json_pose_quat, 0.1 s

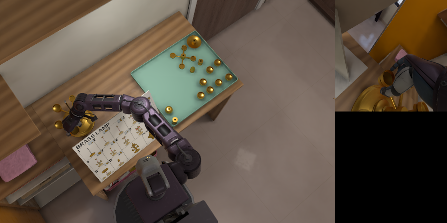R 511 143 139, 0 0 -100, -21 98 0, 33, tips 12 8 104, 12 70 105, 6 37 62, -8 34 55, -18 33 48. Base. Camera -15 79 1688, 23 -22 -95, -54 -84 6
{"arm": {"position": [0.511, 0.143, 0.139], "rotation": [0.001, 0.104, -0.995, 0.000], "gripper": 0.033, "thumb": [0.012, 0.008, 0.104], "index": [0.012, 0.070, 0.105], "middle": [0.006, 0.037, 0.062], "ring": [-0.008, 0.034, 0.055], "little": [-0.018, 0.033, 0.048]}, "base": [0.000, 0.000, 0.000]}

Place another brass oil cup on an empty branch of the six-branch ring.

{"arm": {"gripper": 0.034, "thumb": [0.012, 0.007, 0.104], "index": [0.013, 0.071, 0.105], "little": [-0.017, 0.032, 0.050]}}
